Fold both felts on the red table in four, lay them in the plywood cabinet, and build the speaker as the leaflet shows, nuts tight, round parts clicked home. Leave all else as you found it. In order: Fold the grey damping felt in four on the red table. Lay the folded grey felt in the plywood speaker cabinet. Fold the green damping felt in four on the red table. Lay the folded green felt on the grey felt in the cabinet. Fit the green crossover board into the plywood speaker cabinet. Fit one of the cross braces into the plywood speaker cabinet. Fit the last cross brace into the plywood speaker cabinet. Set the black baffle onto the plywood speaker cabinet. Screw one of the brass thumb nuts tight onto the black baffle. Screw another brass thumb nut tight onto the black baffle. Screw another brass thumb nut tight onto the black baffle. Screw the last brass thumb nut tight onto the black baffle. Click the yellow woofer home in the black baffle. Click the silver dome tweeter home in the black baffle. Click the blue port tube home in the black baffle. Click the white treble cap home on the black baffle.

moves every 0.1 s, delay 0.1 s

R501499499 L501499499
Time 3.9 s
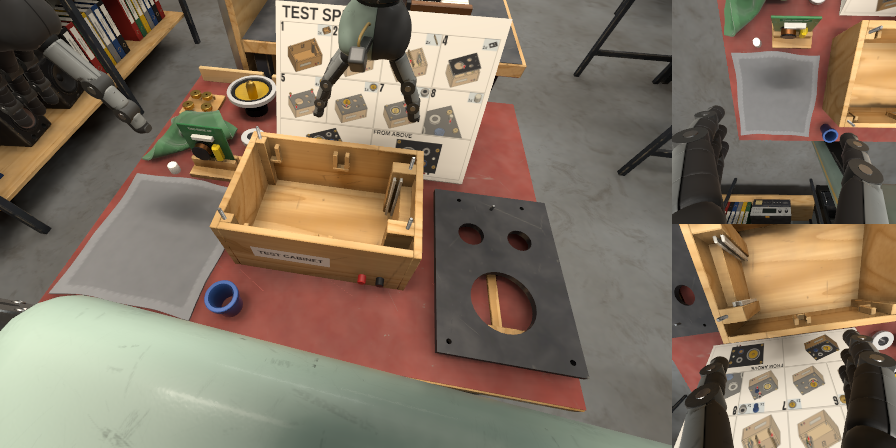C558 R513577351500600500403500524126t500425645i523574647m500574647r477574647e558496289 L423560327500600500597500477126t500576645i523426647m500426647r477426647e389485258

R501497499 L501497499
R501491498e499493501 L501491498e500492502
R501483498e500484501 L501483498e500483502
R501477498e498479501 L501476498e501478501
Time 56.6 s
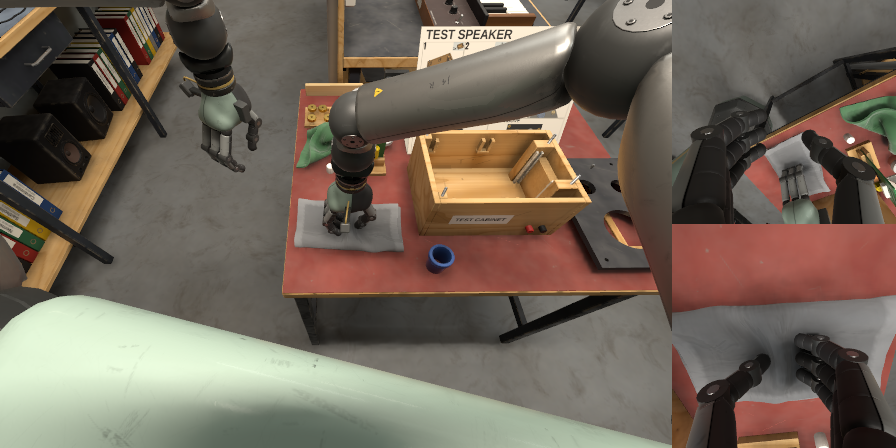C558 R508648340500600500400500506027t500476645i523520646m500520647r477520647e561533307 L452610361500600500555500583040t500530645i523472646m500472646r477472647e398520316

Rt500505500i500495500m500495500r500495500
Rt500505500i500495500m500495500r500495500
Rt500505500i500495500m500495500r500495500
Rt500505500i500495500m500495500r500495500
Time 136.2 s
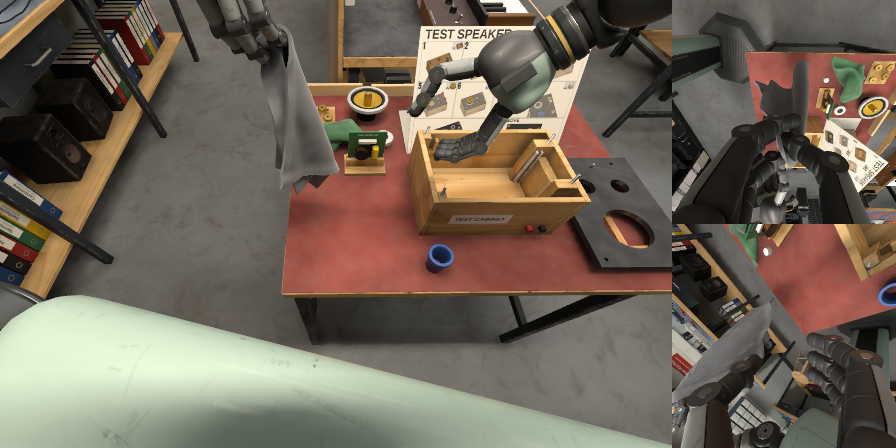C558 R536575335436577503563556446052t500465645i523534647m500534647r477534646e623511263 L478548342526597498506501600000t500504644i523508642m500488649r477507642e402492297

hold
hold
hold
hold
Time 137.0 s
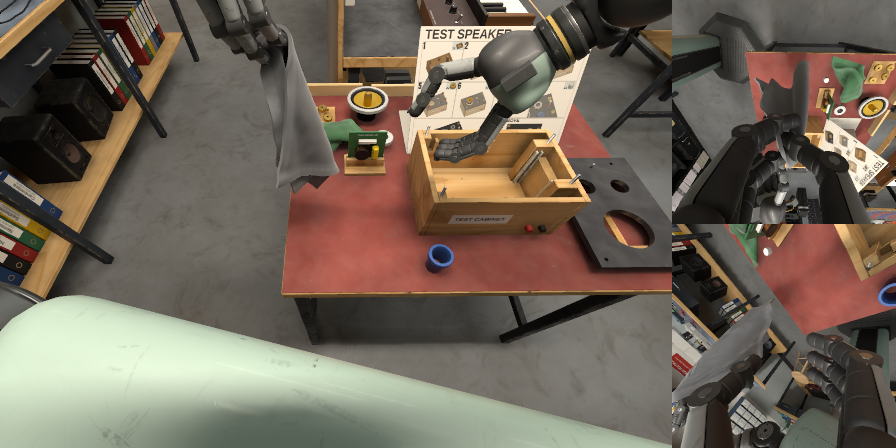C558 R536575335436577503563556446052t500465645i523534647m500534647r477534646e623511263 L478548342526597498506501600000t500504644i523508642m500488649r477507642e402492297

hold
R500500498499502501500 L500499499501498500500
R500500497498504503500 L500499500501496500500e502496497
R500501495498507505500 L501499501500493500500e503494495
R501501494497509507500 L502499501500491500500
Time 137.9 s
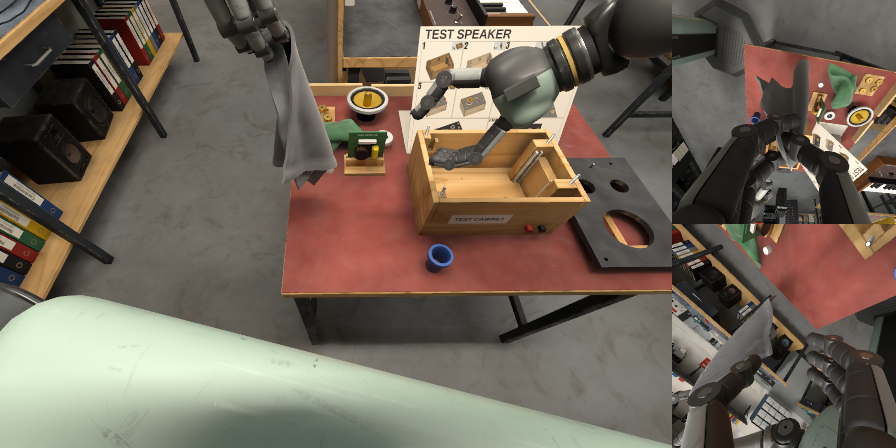C558 R536576333428569510546558433052t500465645i523534647m500534647r477534646e630519258 L479547344525597502489500599000t500504644i523509642m500488649r477507642e402491296

R499502495496509507500 L500499501501490500500
R499502495496509507500 L501499501500490500500
R499502496496509507500 L502499501500491500500
R499502497497509508500 L501499502500491500500
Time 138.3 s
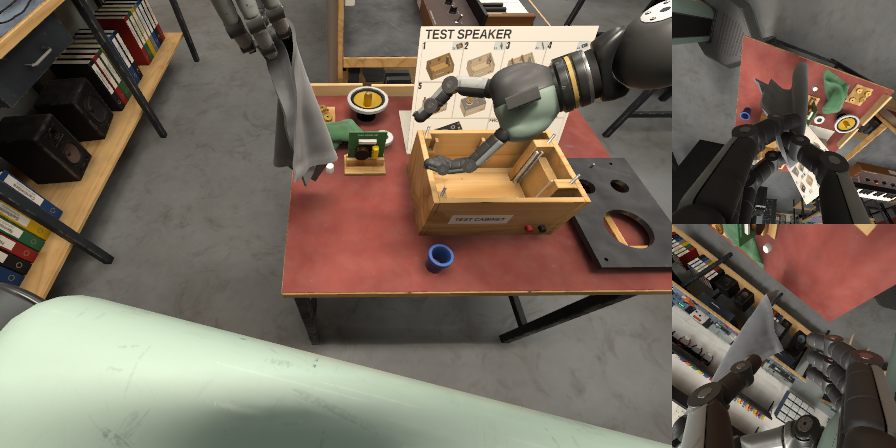C558 R536577332423562516531558424052t500465645i523534647m500534647r477534646e635525254 L479548345525597506474500597000t500504644i523509642m500488649r477507642e402491296

R498503496496508507500 L501499502500490500500
R498502496496509507500 L501499501501490500500e502498500
R498502497496509507500 L501499501501491500500
R498502497497509507500 L501499501500491500500
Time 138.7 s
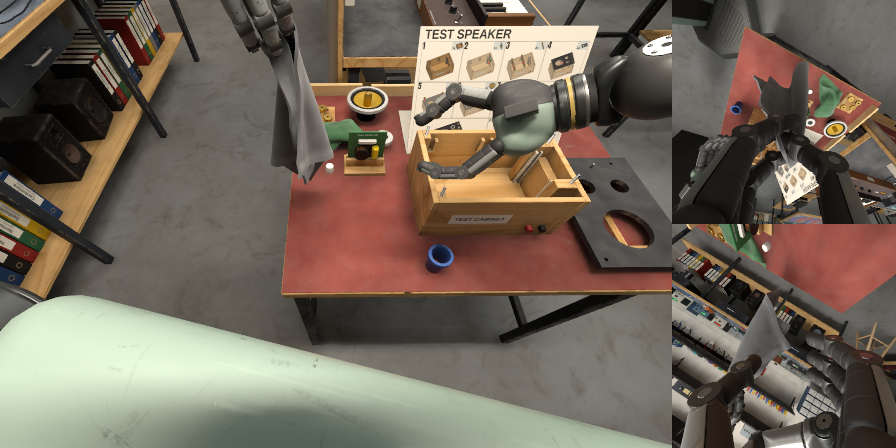C558 R535579331419554523514555418052t500465645i523534647m500534647r477534646e638531250 L480548346523597510461500592000t500504644i523509642m500488649r477507642e402491296

R498503497496509507500 L501499502500490500500
R498503497496509507500 L501500502501490500500
R498503498496509507500 L501500501501490500500
R497502498496509507500 L501499501500490499500
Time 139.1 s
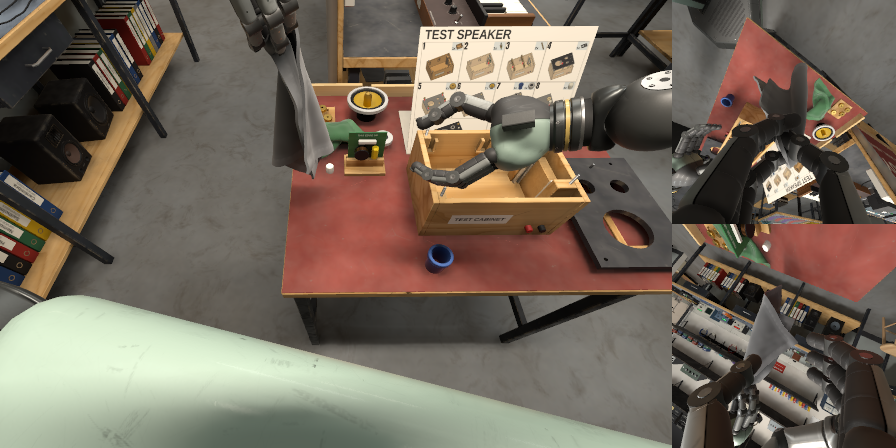C558 R534580330418547532496551414052t500465645i523534647m500534647r477534646e640536246 L481548348522597514448500585000t500504644i523509642m500488649r477507642e403490297

R497502498496509507500 L501499502500491499500e505494496
R497503499497509507500e502506496 L501499502500491500500e507490493
R496503499497509507500 L500499501500490500500
R495502499496509507500 L500499501500490500500
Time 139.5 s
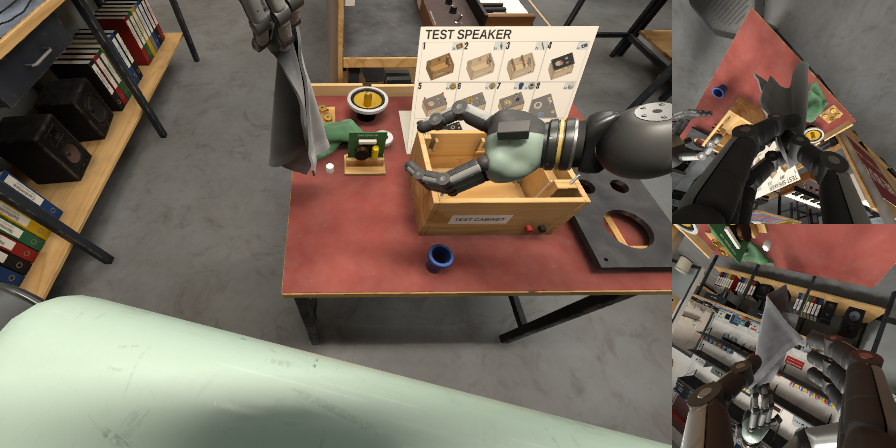C558 R533581330418540540479545413052t500465645i523534647m500534647r477534646e642540243 L482548349520597516436500577000t500504644i523509642m500488649r477507642e405488295

R494503499496508507500 L501499502501490500500
R493503499496508507500 L501499502501490500500
R492504499496509507500 L501500501500491500500
R492503499496509507500 L501500502500491500500
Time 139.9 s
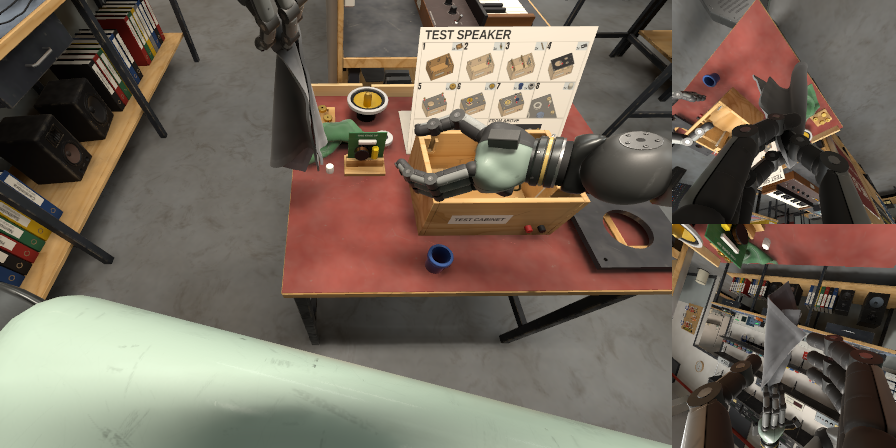C558 R531583331420534549464536414052t500465645i523534647m500534647r477534646e642543243 L482548350517597519425500566000t500504644i523509642m500488649r477507642e407487296

R491503499496509507500 L501499502500490500500
R491503500497509507500 L501499501500490500500e507496500
R490503500497509507500 L500499501501491500500
R490503500496509507500 L500499501501491500500
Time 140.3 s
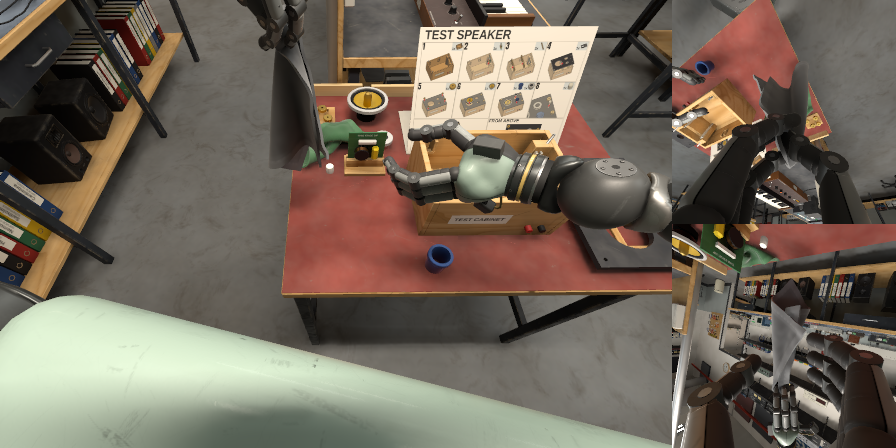C558 R527584331424529558449527418052t500465645i523534647m500534647r477534646e642546245 L483548351514597521416500555000t500504644i523509642m500488649r477507642e410486296

R489503500496509507500 L501499502500490500500
R489503501496509507500 L501500502500490500500e510495498
R489504501496509507500e494506518 L501500502500490500500e510492494
R488503501497509507500 L501499501500491500500
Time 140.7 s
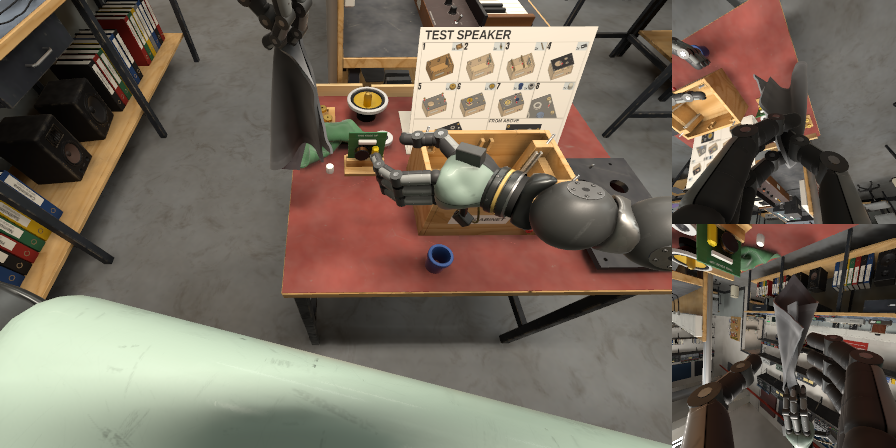C558 R523586332429525566435515425052t500465645i523534647m500534647r477534646e640549250 L483548353511597523409500542000t500503644i523509642m500488649r477507642e413485296

R488503501497509507500 L501498501501491500500
R488504501496508507500 L500499502501491500500
R490502501497507506500 L500499502500492500500
R492501501498505504500 L500499501500494500500
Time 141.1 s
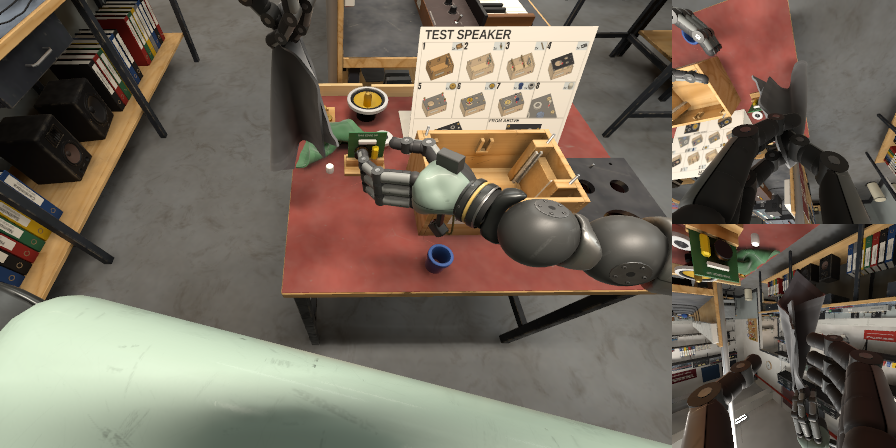C558 R518587333436522574425504434052t500465645i523534647m500534647r477534646e637553259 L484548354507597525404500529000t500503644i523509642m500488649r477507642e416483296

R496501500499503502500 L500499499
hold
hold
hold
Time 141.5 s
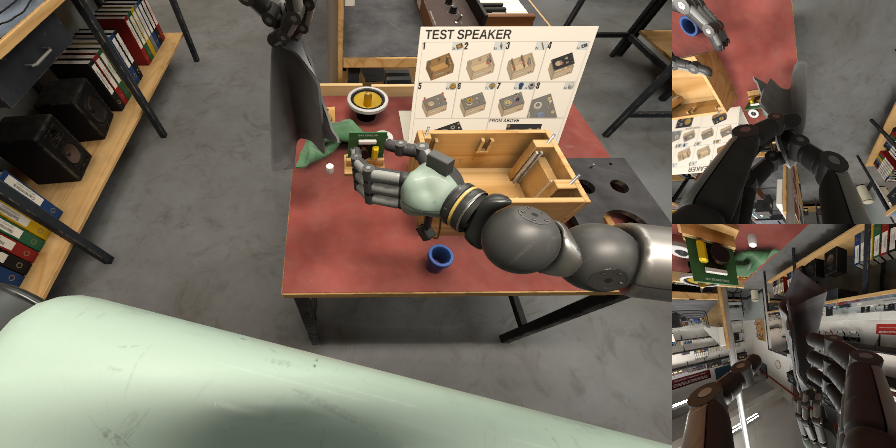C558 R517588334439521577422500438052t500465645i523534647m500534647r477534646e635556262 L484548354506597525403500523000t500503644i523509642m500488649r477507642e417483296

hold
hold
R499499500 L499500499
R498498500 L498500499
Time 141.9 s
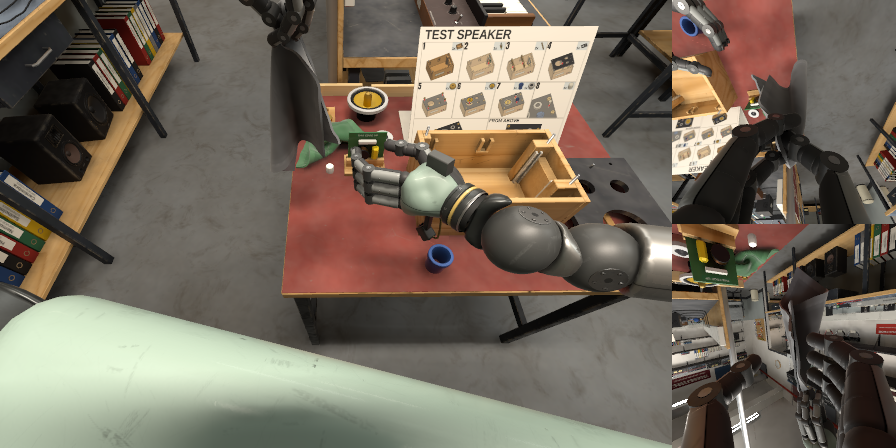C558 R517588334439521577422500438052t500465645i523534647m500534647r477534646e635556262 L484548354506597525403500524000t500503644i523509642m500488649r477507642e417483296

hold
hold
hold
L500499499
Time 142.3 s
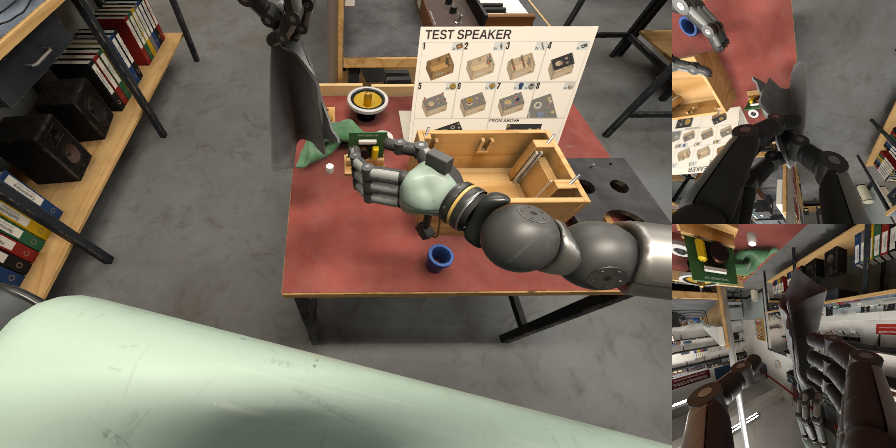C558 R516588334439521577422500438052t500465645i523534647m500534647r477534646e635556263 L484548354506597525403500524000t500503644i523509642m500488649r477507642e417483296

hold
hold
hold
hold
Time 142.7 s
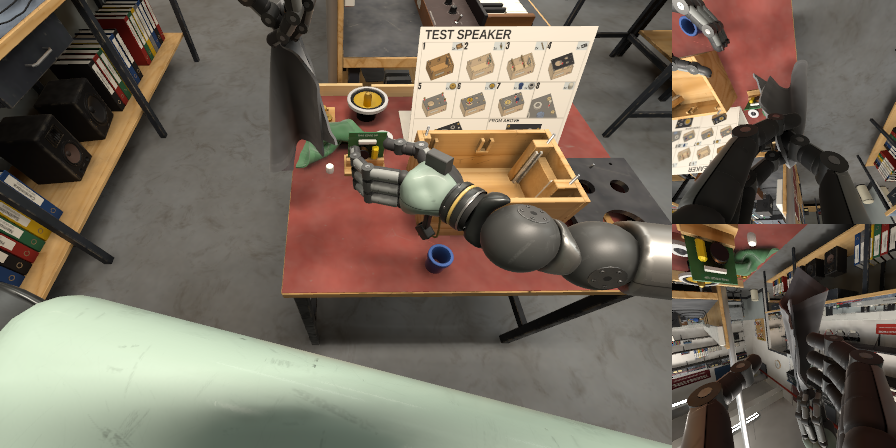C558 R516588334439521577422500438052t500465645i523534647m500534647r477534646e635556263 L484548354506597525403500524000t500503644i523509642m500488649r477507642e417483296

hold
hold
hold
hold
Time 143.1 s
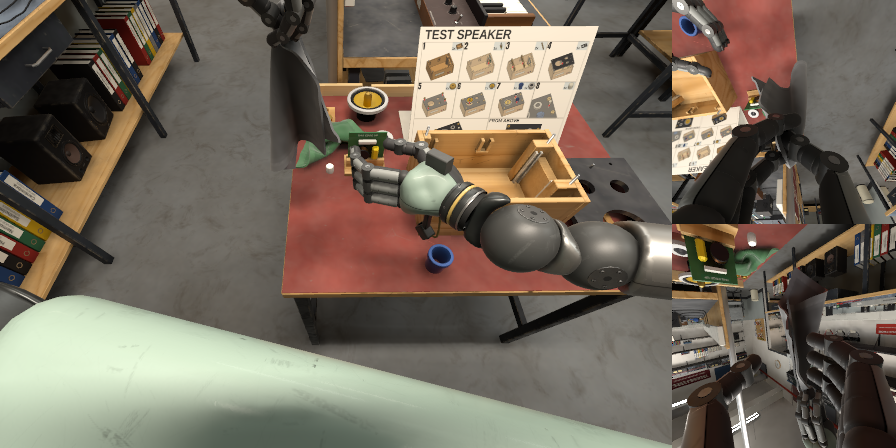C558 R516588334439521577422500438052t500465645i523534647m500534647r477534646e635556263 L484548354506597525403500524000t500503644i523509642m500488649r477507642e417483296

hold
hold
hold
hold
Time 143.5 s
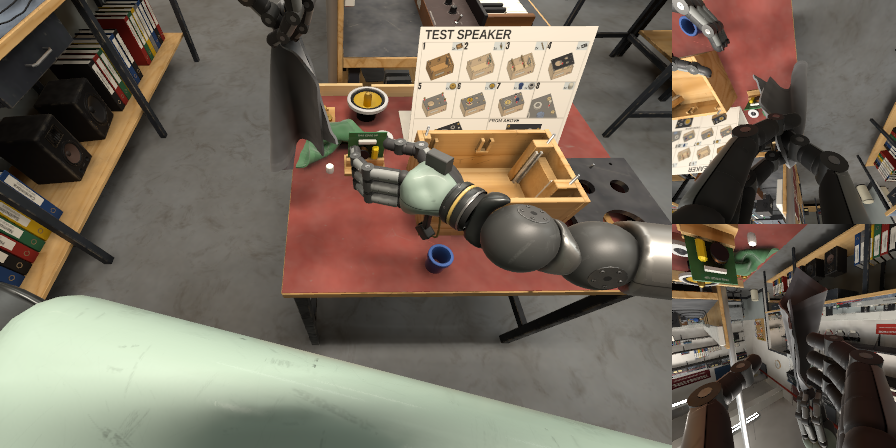C558 R516588334439521577422500438052t500465645i523534647m500534647r477534646e635556263 L484548354506597525403500524000t500503644i523509642m500488649r477507642e417483296

hold
hold
hold
hold
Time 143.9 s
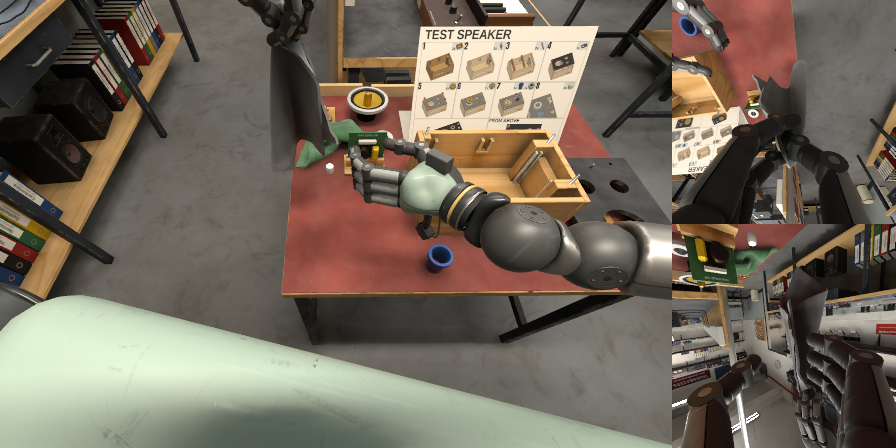C558 R516588334439521577422500438052t500465645i523534647m500534647r477534646e635556263 L484548354506597525403500524000t500503644i523509642m500488649r477507642e417483296

hold
hold
hold
R496501502t500502500i500498500m500498500r500498500
R493502505t500506500i500495500m500494500r500495500
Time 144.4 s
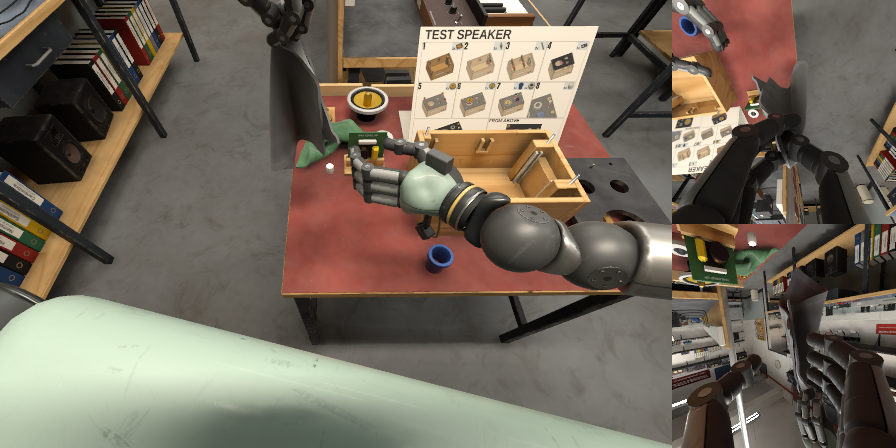C558 R516588334439521577422500438052t500465645i523534647m500534647r477534646e635556263 L484548354506597525403500524000t500503644i523509642m500488649r477507642e417483296

R490504509t500509500i500492500m500491500r500492500
R488505511t500506500i500495500m500494500r500490500
R487505511t500506500i500495500m500494500r500495500e488500518
R488504511t500505500i500495500m500495500r500496500
